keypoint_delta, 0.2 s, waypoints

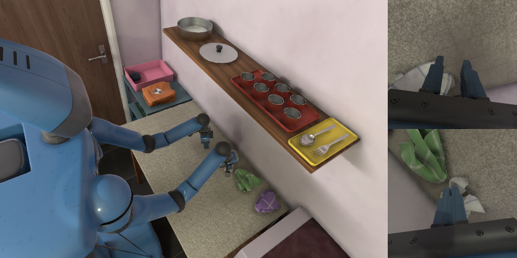R 266 1017 644, 33 93 18, -92 35 -14, 2. L 156 1071 831, 20 98 3, 4 -4 100, 31. Base. Camera 1147, 5 75 66, 100 -7 0

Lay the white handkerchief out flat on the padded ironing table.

R500500500496502499504498501 L508503495503500500492502502 B500500500
